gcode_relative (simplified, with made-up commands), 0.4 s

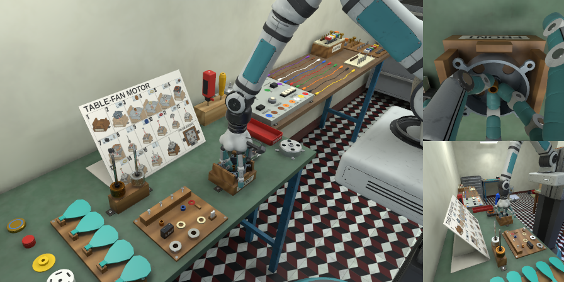R 518 104 59, 0 0 -100, 81 59 -1, 8, tips 0 -12 147, 89 -29 145, 8 9 146, -7 10 146, -90 -29 145. Base. Camera 4 819 761, 54 -62 -57, -74 -68 4

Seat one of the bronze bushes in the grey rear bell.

G91 G1 X0.0 Y0.0 Z0.0 A0.0 B0.0 C0.0 S9.6
M100 (thumb) 0.0 -12.6 6.9
M100 (middle) 6.9 8.7 5.8
M100 (ring) -6.4 7.5 4.8
